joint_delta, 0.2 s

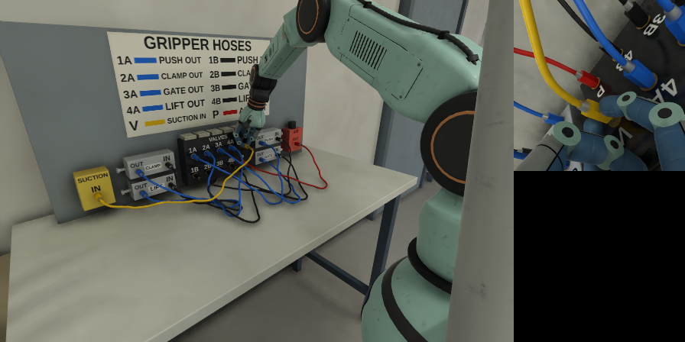R joints 16 50 62 15 44 -32, 693 -164 132, 34 6 -94, 93 13 34, 18, tips 0 27 99, 13 1 142, -11 -1 142. Torso joints 281. Base. Camera -83 405 413, 72 -58 -37, -63 -78 -1

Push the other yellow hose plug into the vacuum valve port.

R501482551530429492485t500500499i485501493m514502493 B500500500
